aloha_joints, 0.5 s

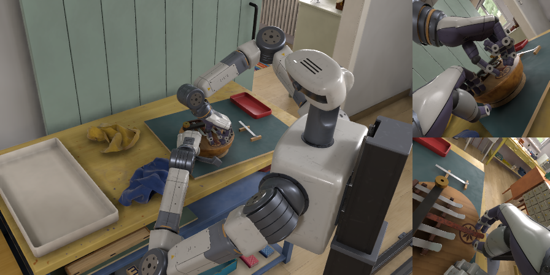R joints 120 27 -123 105 -56 102 17, 425 -189 901, 0 0 -100, -68 -73 0, 21, tips 15 29 124, 24 65 125, 6 65 125, -10 40 66, -22 39 59. L joints 42 20 -54 114 47 -45 4, 476 -129 877, 24 -54 -81, -32 74 -59, 30, tips 15 -24 124, 21 -69 125, 4 -70 125, -12 -70 122, -27 -72 109. Torso joints 568. Base. Camera -140 915 1748, 40 -73 -56, -86 -51 4
[0.737, 0.347, -0.940, 1.998, 0.812, -0.779, 0.071, 0.32, 0.015, -0.024, 0.124, 0.021, -0.069, 0.125, 0.004, -0.070, 0.125, -0.012, -0.070, 0.122, -0.027, -0.072, 0.109, 2.091, 0.476, -2.151, 1.830, -0.982, 1.784, 0.300, 0.22, 0.015, 0.029, 0.124, 0.024, 0.065, 0.125, 0.006, 0.065, 0.125, -0.010, 0.040, 0.066, -0.022, 0.039, 0.059, 0.568, 0.000, 0.000, 0.000]

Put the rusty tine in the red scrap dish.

[0.738, 0.345, -0.947, 1.985, 0.817, -0.788, 0.070, 0.28, 0.015, -0.024, 0.124, 0.021, -0.069, 0.125, 0.004, -0.062, 0.123, -0.012, -0.070, 0.122, -0.027, -0.072, 0.109, 2.072, 0.481, -2.167, 1.822, -1.106, 1.796, 0.130, 0.22, 0.015, 0.029, 0.124, 0.024, 0.064, 0.125, 0.006, 0.065, 0.125, -0.010, 0.040, 0.066, -0.021, 0.039, 0.059, 0.567, 0.000, 0.000, 0.000]
